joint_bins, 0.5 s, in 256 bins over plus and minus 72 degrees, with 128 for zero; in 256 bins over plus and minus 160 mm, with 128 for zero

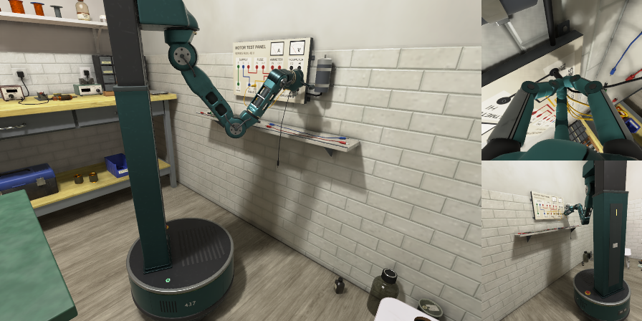R joints 13 29 117 44 -62 -158, 617 72 1011, 51 74 -43, -80 22 -56, 0, tips 0 -3 149, 8 4 152, -8 5 152. Torso joints 518. Base. Camera -40 -1054 1133, 30 88 -37, 95 -32 1

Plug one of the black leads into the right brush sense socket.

125 130 123 126 131 127 20 128 124 131 131 131 133 124 130 133 128 128 128 128
